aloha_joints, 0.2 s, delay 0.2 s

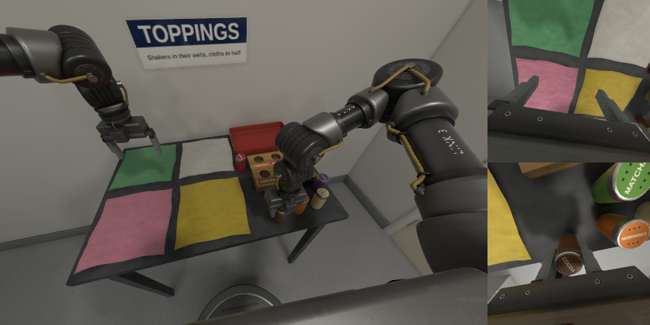R joints 103 24 -111 135 -70 -2 15, 372 -172 60, -1 0 -100, 7 -100 0, 41. L joints 122 26 -124 89 -72 29 149, 574 267 205, 0 0 -100, 0 -100 0, 110. Torso joints 671. Base. Head -9 46. Camera 130 -12 569, 69 -10 -72, -15 -99 0
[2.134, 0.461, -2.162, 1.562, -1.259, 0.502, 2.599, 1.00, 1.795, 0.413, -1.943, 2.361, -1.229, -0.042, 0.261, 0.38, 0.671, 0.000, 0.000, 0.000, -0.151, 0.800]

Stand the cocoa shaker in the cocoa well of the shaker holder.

[2.132, 0.459, -2.163, 1.556, -1.258, 0.503, 2.597, 1.00, 1.920, 0.439, -1.906, 2.258, -1.237, 0.131, 0.139, 0.29, 0.672, 0.000, 0.000, 0.000, -0.151, 0.800]
